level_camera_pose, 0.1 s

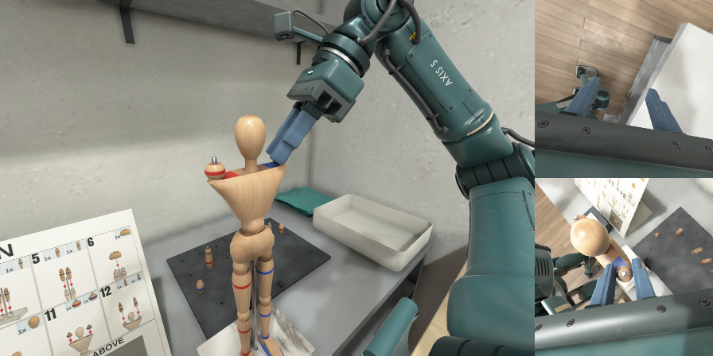R 15 70 302, -56 82 -9, -16 0 99, 24. L -490 362 -305, -1 100 1, -72 -1 69, 66. Base. Head -40 20. Camera 463, 0 34 94, 100 0 0
R504518325444582491484500599024 L378590174499600501428499569066 B500500500 E500500

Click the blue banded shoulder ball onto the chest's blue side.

R504517325444582491484500599032 L378591174
